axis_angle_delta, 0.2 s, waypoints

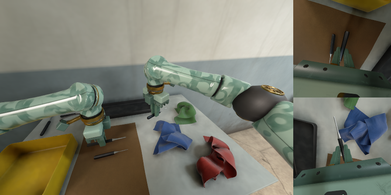R 581 -40 941, 4 -4 -100, -76 -65 0, 12. L 468 177 889, 1 1 -100, 97 25 1, 12. Base. Head 0 32. Camera 225 0 1245, 85 0 -52, 0 -100 0

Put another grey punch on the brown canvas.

right position: -0.8 0.6 0.2; rotation: 0.04 0.11 -0.99 5.6; gripper: 0.9
left position: -0.2 -0.2 -2.6; rotation: -0.72 0.68 -0.11 0.2; gripper: 0.9
base: 0.0 0.0 0.0
head: -0.1 0.0
